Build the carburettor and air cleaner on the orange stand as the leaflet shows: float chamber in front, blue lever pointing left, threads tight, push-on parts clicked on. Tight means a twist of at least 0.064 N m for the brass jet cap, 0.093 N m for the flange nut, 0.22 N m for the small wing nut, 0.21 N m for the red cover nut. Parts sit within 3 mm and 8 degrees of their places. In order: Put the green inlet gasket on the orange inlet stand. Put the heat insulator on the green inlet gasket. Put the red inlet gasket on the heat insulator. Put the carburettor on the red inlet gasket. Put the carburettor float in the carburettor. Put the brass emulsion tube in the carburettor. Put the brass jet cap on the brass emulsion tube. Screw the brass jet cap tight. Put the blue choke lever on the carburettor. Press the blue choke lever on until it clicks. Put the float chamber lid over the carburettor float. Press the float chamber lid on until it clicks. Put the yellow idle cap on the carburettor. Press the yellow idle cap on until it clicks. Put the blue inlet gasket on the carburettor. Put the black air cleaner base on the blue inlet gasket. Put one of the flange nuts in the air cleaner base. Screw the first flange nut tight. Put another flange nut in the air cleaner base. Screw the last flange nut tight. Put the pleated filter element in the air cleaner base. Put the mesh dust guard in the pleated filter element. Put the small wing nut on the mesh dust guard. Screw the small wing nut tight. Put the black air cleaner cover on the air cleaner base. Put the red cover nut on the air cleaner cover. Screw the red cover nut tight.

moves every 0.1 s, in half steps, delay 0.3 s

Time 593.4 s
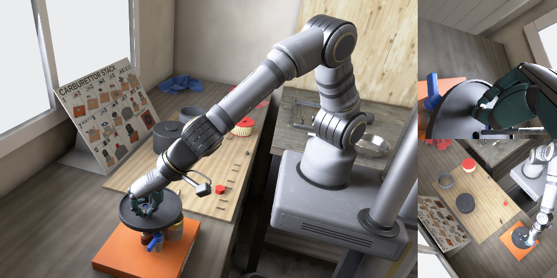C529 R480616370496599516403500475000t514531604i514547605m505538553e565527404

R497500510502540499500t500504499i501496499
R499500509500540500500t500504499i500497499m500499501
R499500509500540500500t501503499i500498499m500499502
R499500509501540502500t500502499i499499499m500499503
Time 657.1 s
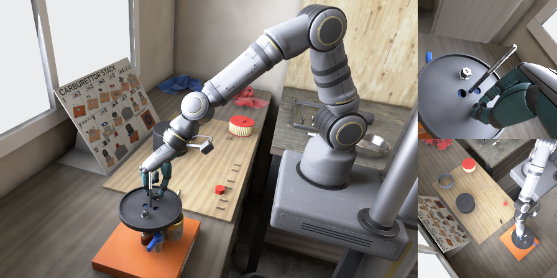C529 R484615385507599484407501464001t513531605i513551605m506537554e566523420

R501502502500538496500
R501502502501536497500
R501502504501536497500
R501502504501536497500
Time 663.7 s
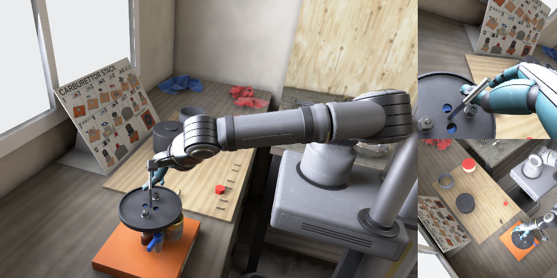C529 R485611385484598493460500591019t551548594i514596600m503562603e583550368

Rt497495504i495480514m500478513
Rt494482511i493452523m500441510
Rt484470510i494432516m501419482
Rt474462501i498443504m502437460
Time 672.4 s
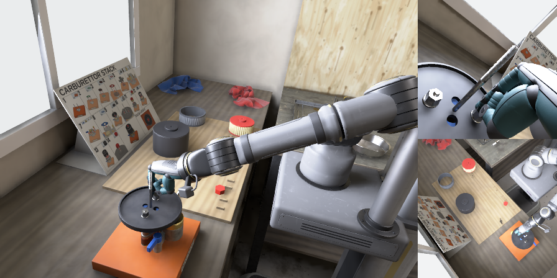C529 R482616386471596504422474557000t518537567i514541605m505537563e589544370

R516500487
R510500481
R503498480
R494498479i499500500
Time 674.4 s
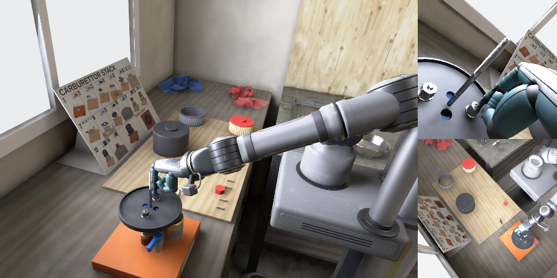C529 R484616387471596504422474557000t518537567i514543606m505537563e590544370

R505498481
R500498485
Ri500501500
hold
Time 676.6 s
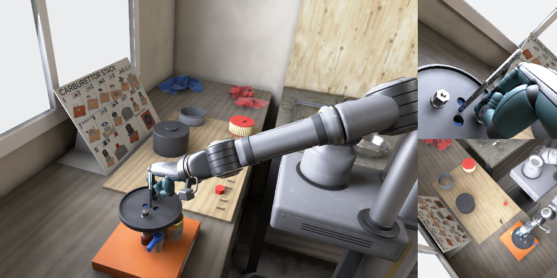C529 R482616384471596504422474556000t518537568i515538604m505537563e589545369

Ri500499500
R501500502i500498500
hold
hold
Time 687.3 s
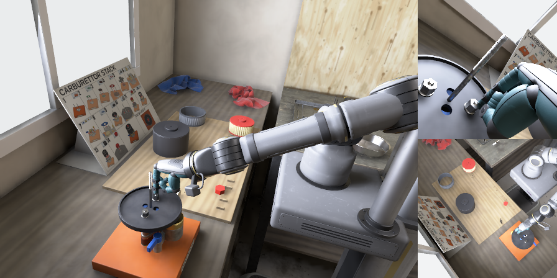C529 R485616387471596504422474557000t518537567i514543605m505537563e592544370

R502500484
R498500484
R493500483
R488498485i500501501
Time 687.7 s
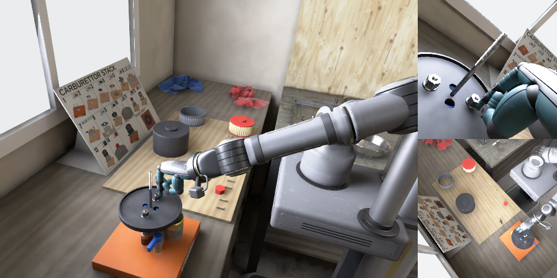C529 R487616386471596504422474557000t518537567i514541605m505537563e593544369

R488498492i499503501
R485498495
R485500500
R484500502
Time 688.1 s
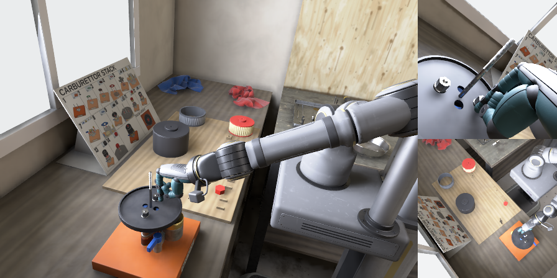C529 R487616383471596504422474557000t518537567i515537604m505537563e594545369

R485500506i500502501
R484500508
R487500511i500502501
R491498514i499503501
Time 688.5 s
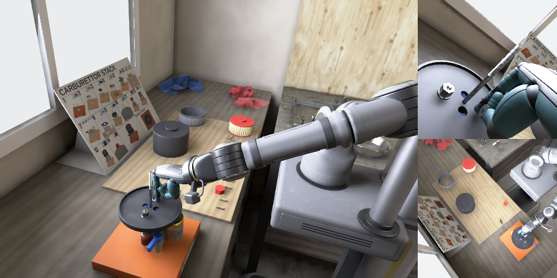C529 R485616382471596504422474557000t518537567i515537603m505537563e592546368

R492498518i499504501
R495498521
R500498522
R504500522
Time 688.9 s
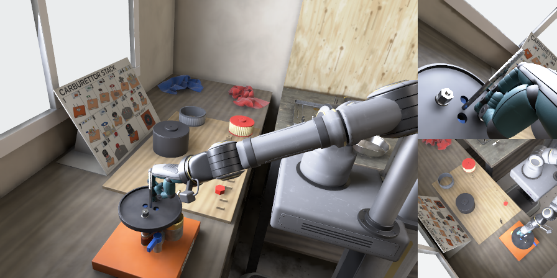C529 R483616383471596504422474557000t518537567i515537604m505537563e590546369

R507500519i499504501
Ri499503501
R505498507i499503501
Ri499503501
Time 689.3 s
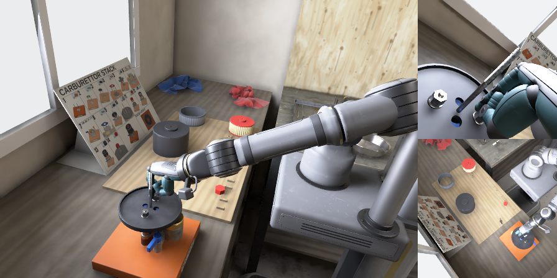C529 R482616385471596504422474557000t518537567i515540604m505537563e589545369

Ri500501500
Ri500498499
Ri500497499
R497500503i500498500
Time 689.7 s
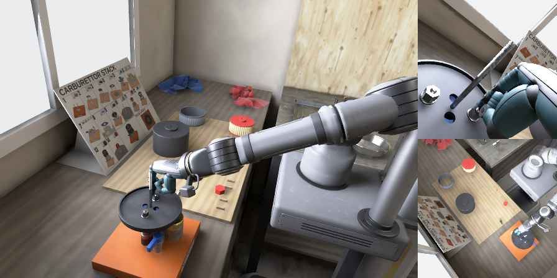C529 R483616387471596504422474557000t518537567i514543606m505537563e589545369

R493498503
R491494504i500498499
R493490503i500497499
R497478503i500499500
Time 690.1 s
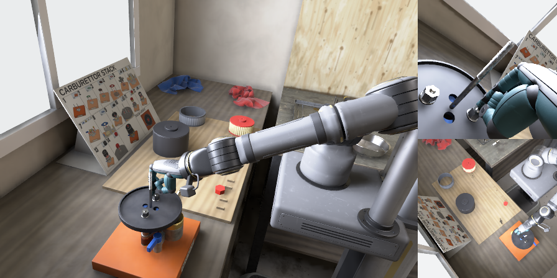C529 R483616387471596504422474557000t518537567i514543605m505537563e589545369

R499468503
R501466502i500501500
R501472502e503480514
R499480503
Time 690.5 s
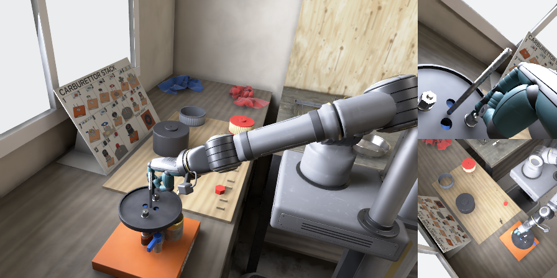C529 R482614387471596504422474557000t518537567i515539604m505537563e589544370

hold
hold
hold
hold
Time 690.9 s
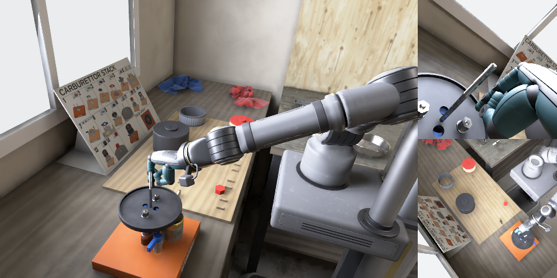C529 R482610387471596504422474557000t518537567i515540604m505537563e589541372

hold
hold
hold
R500500504
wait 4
Rt500500504i499505502
Rt499497519i498518504
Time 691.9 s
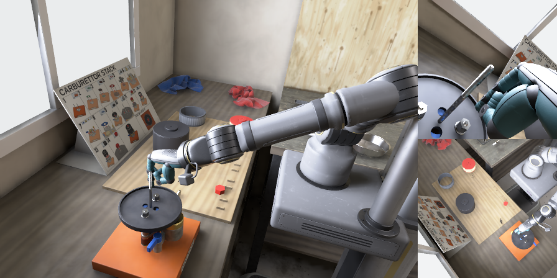C529 R482610387471596504422474557000t518537567i515540604m505537563e589541372

Rt497479534i498535503
Rt496459532i499541498
Rt496456518i500532496
Rt498471504
Rt499486498
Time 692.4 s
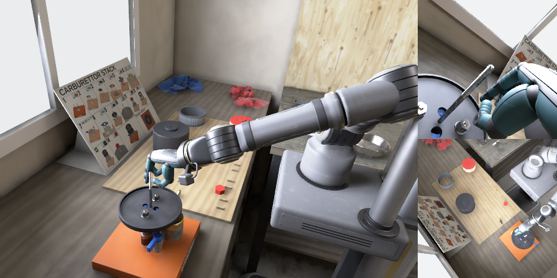C529 R482610387471596504422474557009t516528594i512564608m505537563e589541372

hold
Rt500502500i500499500
R501498502499498498500t500510501i500494502
R500498500499496498500t500513501i500489502
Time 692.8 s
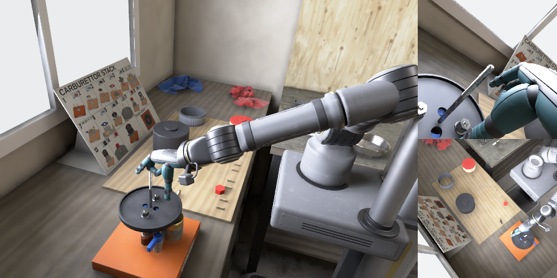C529 R482610387471596504422474557059t513491604i513589604m505537563e589541372

R502498499497494497500t500513500i500485501
R502496499496492495500t500511500i500489500
R502496499495490493500t500511500i500492499
R502494499497488493500t500514500i500490500
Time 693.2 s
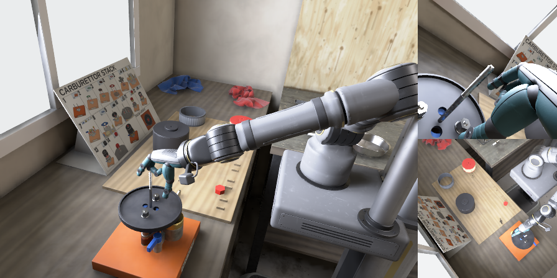C529 R482610387472596504421475556045t513501605i513580606m505537563e589540373

R504496499496488491500t500512500i500489500
R505496496496486491500t500509500i500488500
R506496498494486491500t500500499i500497500
R503496497494484491500t500505499i500493499m500500498
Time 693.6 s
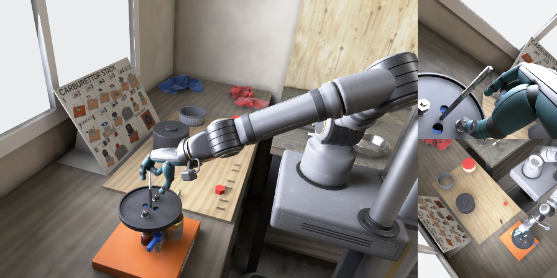C529 R482609386475597500417478552024t513515605i513567606m505537563e588537376

R503500497494484491500t500502500i500496500m500501500
R503502497496484489500t500501500i500497499m500501500
R502506499496486489500t500498500i499500500m500500501
R501506502496486489500t500501500i500498500
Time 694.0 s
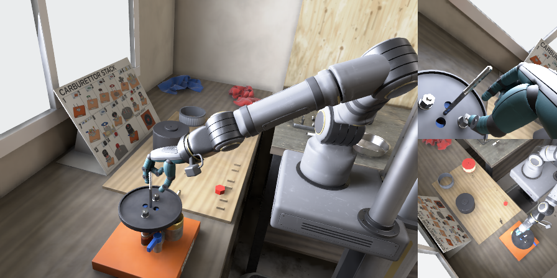C529 R483609385480598496413484546013t513521604i513558605m505537562e587532381

R501508502496486491500t500505499i501494499m500499499
R499506503496486491500t500507499i501493499m500500497
R499506503497486493500t500501500i500501500m500500501
R499506503497488493500m500500501
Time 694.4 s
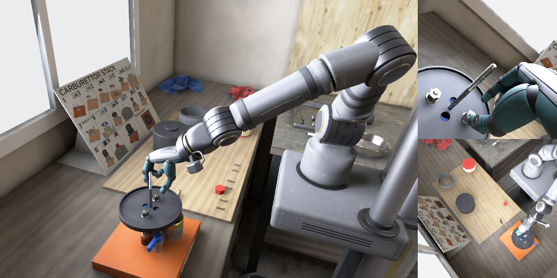C529 R484610385486599493409490539012t513522604i513556605m505537562e584528386

R499504503498490494500
R499504503498492494500
R499502503499494496500
hold
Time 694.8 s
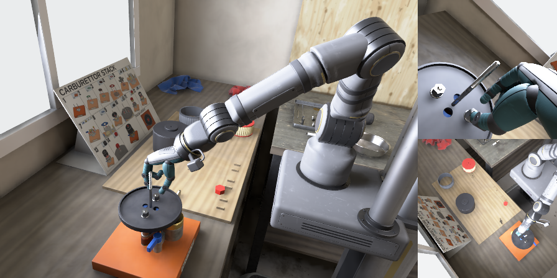C529 R484611385490599491406494533008t513525604i513554605m505536562e581526391

R499500503499498498500
hold
hold
hold
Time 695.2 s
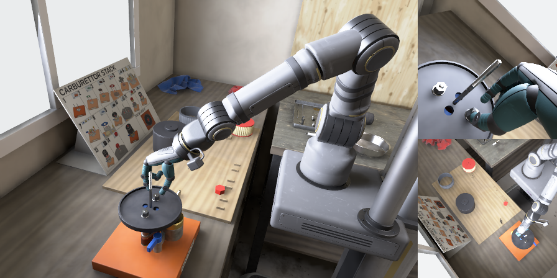C529 R484612385493599490405496530009t513524604i513555605m505536562e579525393

R501504502
R501510502
R501514502
R500516504
R499516503
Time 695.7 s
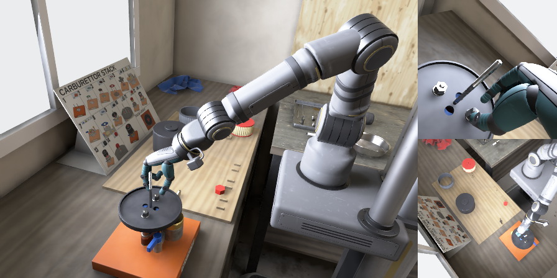C529 R484612385493599490404496529009t513524604i513555605m505536562e579525394

R499516503
R501512502
R501508502
hold
